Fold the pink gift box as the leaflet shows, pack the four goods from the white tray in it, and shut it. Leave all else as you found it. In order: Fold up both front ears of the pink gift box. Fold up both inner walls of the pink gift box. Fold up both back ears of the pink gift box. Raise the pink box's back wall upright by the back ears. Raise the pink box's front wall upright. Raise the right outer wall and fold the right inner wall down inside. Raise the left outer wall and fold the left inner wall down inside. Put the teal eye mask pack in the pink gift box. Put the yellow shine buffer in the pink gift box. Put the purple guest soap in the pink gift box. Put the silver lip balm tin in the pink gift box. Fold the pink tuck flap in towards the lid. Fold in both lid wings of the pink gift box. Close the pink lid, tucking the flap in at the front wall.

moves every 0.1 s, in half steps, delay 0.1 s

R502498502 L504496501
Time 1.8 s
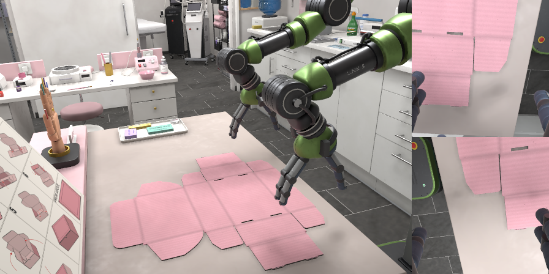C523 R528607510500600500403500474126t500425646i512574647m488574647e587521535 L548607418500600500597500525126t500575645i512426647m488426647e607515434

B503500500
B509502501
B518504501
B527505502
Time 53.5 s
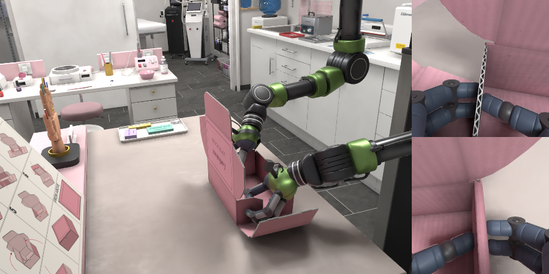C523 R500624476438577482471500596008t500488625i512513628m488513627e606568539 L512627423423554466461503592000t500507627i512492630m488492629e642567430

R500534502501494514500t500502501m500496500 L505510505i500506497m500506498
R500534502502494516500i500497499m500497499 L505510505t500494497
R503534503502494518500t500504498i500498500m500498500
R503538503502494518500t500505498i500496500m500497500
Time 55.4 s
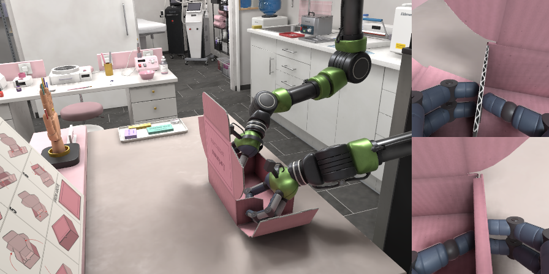C523 R499626477431570482472497596005t500490627i512512629m488512629e608567540 L513627424424555466460501592004t500510629i512490631m488490630e643567430

L503462503511502475500t500519501i500483500m500481501
R506512501495498507500 L513450501513508466500i500486499m500487500
Ri500495498m500495498 L522442499512512462500m500494500
L528436498512514462500i500496500
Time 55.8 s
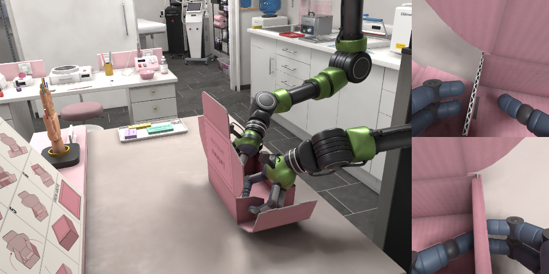C523 R499626477431569480472499596005t500490627i512512630m488512630e609567540 L514620425433569474464500593042t500530630i512472631m488471630e642567431

L531430493512514462500
R505514503 L535426482514510462500
L537424465516506462500
L532442433525502472500
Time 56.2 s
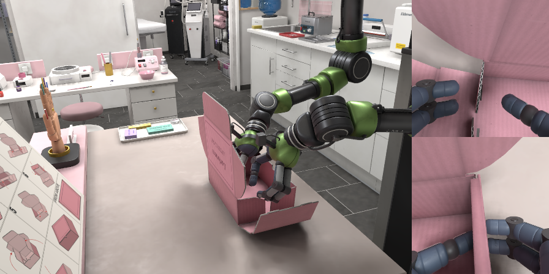C523 R499626476430569480472499596005t500490627i512512630m488512630e609567540 L519610424447583484471500596045t500531630i512469631m488470630e638568431

L522464403533502482500
L513484384538502496500
L509496381541502501500
L512510395540500505500
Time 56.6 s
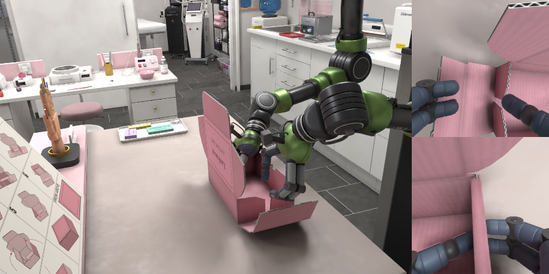C523 R499626476431569480472500596005t500490627i512512630m488512630e609567540 L524602407457590504472483595045t500531630i512469631m488470630e626568427

L513522411541500509500
L517530427539500512500
L517538439539500512500
L513560458539500512500
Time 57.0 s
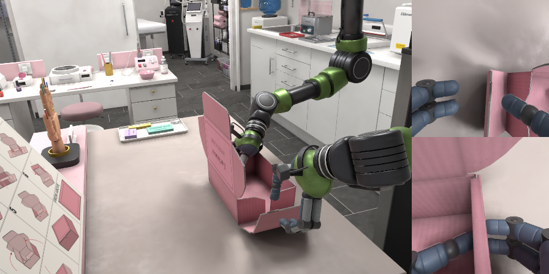C523 R499626476431569480472499596005t500490627i512512630m488512630e609567540 L525605393453585524474461588045t500531630i512469631m488470630e620567421

L507582478537498510500
L503584495531498510500
L501570506524498507500
L496540519517500504500
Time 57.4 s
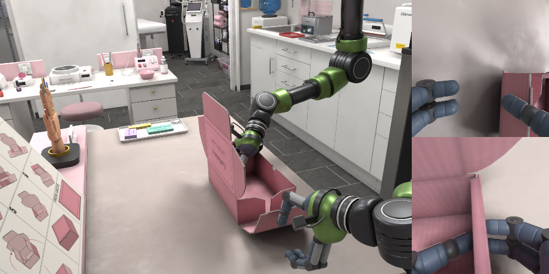C523 R499626476431569480472499596005t500490627i512512630m488512630e609567540 L527619388447572544478438575045t500531630i512469631m488470630e614565412

L493514534515500503500
L485496554517500504500
L483488569520500506500
L478486579522500507500
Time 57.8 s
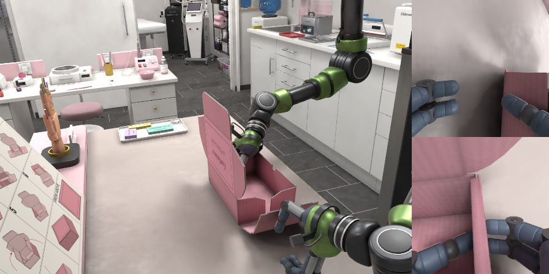C523 R499626476431569480472499596005t500490627i512512630m488512630e609567540 L525621394445565552480429568045t500531630i512469631m488470630e614565413

L477484583522500507500
L475484583518500506500
L477484583513498505500
L477478583503496505500
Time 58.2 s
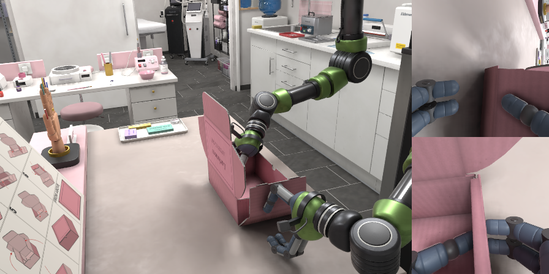C523 R499626476431569480472499596005t500490627i512512630m488512630e609567540 L521618409443557559482421559045t500531629i512469631m488470630e616566418

L477474583493492506500t500501500
L479472580481488506500
L481476572473484506500
L487486552464486502500
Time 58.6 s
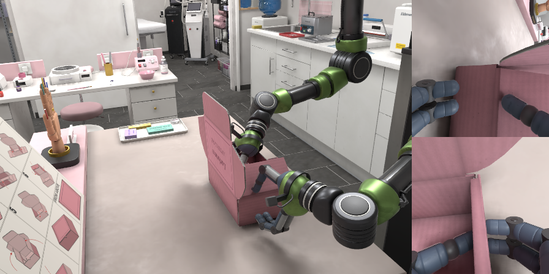C523 R499626476431569480472499596005t500490627i512512630m488512630e609567540 L516614423438558553482424562045t500531629i512469631m488470630e625568427

L493498532459492499500
L496506517456496495500t500501501
L497510515456496493500
L497512513455496491500
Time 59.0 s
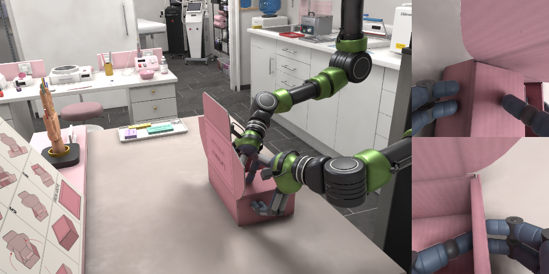C523 R499626476430569480472499596005t500490627i512512630m488512630e609567540 L515614427436568536478439576046t500532629i512469631m488468630e631568430

L497514513455496491500
L496518511455498491500m500502501
L498520511455498491500m500503501
L498522509455498491500
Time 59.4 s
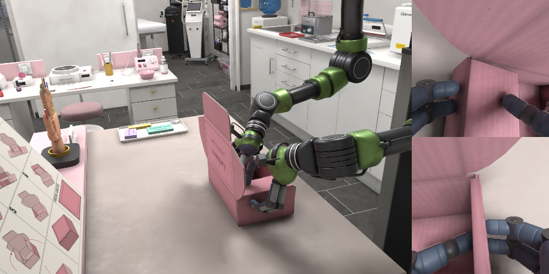C523 R499626477430569481472499596005t500490627i512512630m488512630e609567540 L514617429440579511473467590047t500532630i512469631m488468631e635568431

L499522506455498491500m500503500
L499522504462500494500t500499500
L499520504471500496500m500503499
L499514504483500498500m500504499
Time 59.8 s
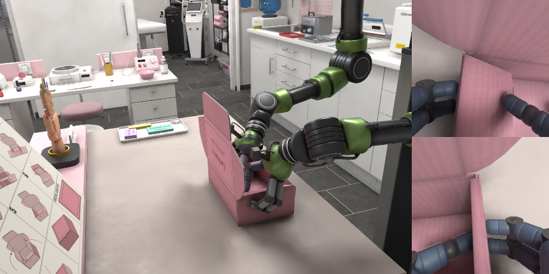C523 R499626477430569481472499596005t500490627i512512630m488512630e609567540 L514620429443581490472492595047t500532630i512469631m488468631e636568430

hold
Li500501500
L500504502i500502499
hold
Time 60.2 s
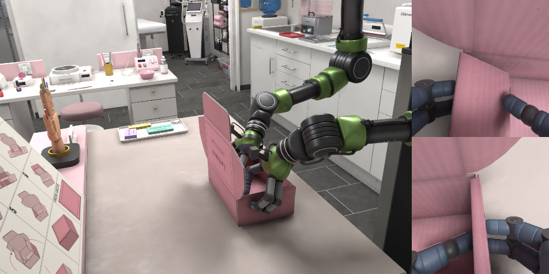C523 R499626477430569481472499596005t500490627i512512630m488512630e609567540 L514621429443581486471497596046t500532630i512469631m488469631e636568430

Lt500497499m500504499
L502508500500500500500t500490496i500506499m500508498
L501510496498500500500t500483492i500511497m500512496
L503514493t500484492i500513496m500514495
L503514493498500502500t500488495i500514495m500515495
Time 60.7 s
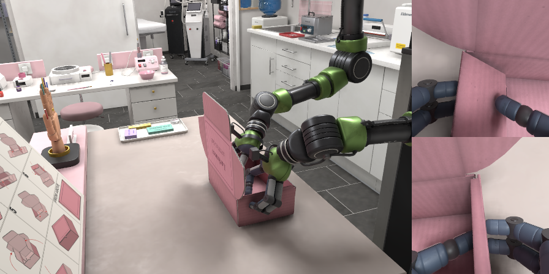C523 R499626477430569481472499596005t500490627i512512630m488512630e609567540 L514621428443580485471498596028t500518624i512474629m488474629e636568430

L503514493498498502500t500494499i500514496m500515496
L503514495497498503500t500495501i500512497m500513497
L503516495t500495501i500511498m500512498
L503518495497500503500t500494500m500511498
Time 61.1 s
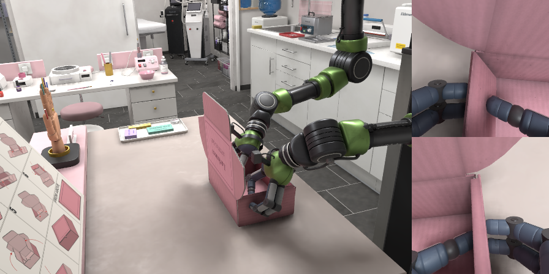C523 R499626477430569480472499596005t500490627i512512630m488512630e609567540 L515622426441579483471499596015t500514624i512482627m488482627e637568430

L503520493t500494499i500510498m500511498
L501522494496500501500t500493498m500511497
L501522494498498500500t500492497i500509497
L501520494t500492498
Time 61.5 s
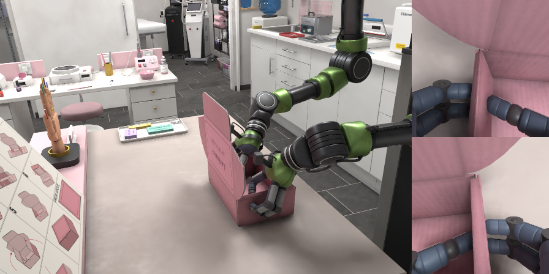C523 R499626477430569481472499596005t500490627i512512630m488512630e609567540 L515623425439577481471500596011t500513625i512485627m488485627e638568431

L501520494500500500500t500492498i500508498m500509498
L501518496
hold
hold
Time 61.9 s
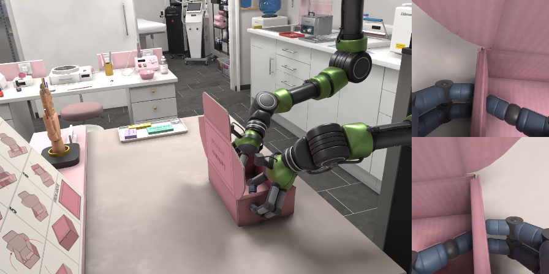C523 R499626477430569481472499596005t500490628i512512630m488512630e609567540 L515624425439577481471500596008t500512625i512487627m488487627e638568431

Lt500492498i500508497m500509497
hold
hold
hold
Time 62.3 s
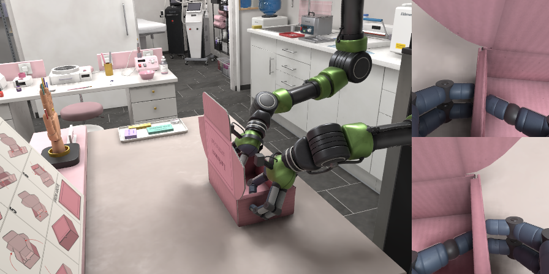C523 R499626477430569481472499596005t500490628i512512630m488512630e609567540 L515624425439577481471500596007t500511625i512487628m488487628e638568431

L500520498498500500500
L500524500497502503500t500494499i500506498m500508497
R504514501 L500530500493504508500t500496500i500505499m500506498
R504514501495496505500 L500534502490506512500t500496499i500503500m500504500
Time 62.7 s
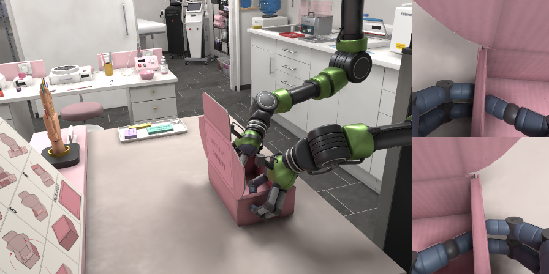C523 R499626477430569481472499596005t500490628i512512630m488512630e609567540 L515625425437575480472502596007t500511626i512487628m488488628e639567431

L500534502489506515500m500503500
L503534503488506513500t500496498i500503500
R504514501497496507500 L505538503488506513500t500498499i500502499
L505540503491506514500m500503500
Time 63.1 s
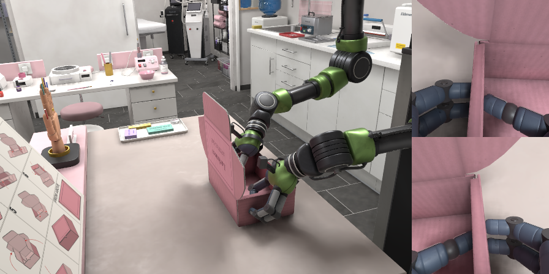C523 R499626477430569480472500596005t500490628i512512630m488512630e609567540 L514626424433570476473507596006t500509626i512486629m488487628e640567431

hold
L507536505t500498500i500505500m500504500
Lm500504499
Li500505499
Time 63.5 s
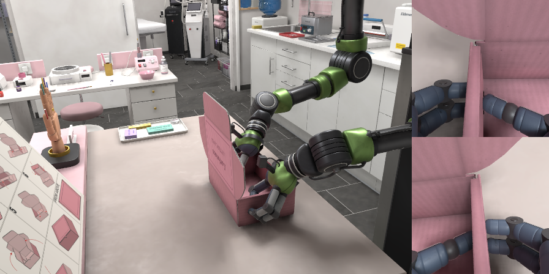C523 R499626477430569480472499596005t500490628i512512630m488512630e609567540 L514626424431568474476512596006t500510626i512485629m488488629e640567431

hold
hold
R502514500498496500500 L507536505512496508500
R502512500499496496500t500503498i500496498m500496498 L507530505515496503500m500503499
R502510500500496490500 L508522507520494498500i500504499
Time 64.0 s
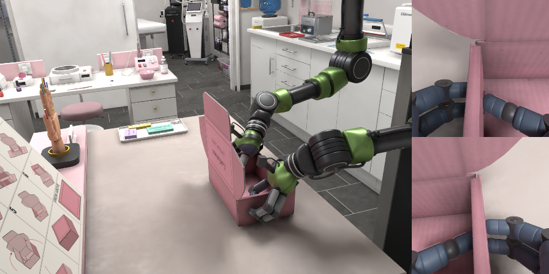C523 R499626477431570481472499596005t500490628i512512630m488512630e608567540 L514626424433569474475512596006t500510627i512486629m488488629e640567431

R502508500503496485500t500503499 L505512505519494494500t500499499
R502508500503498485500 L503502503513498495500
R502506500503498487500 L501496504511498495500t500499500
R502506502502498491500 L503496503508498498500
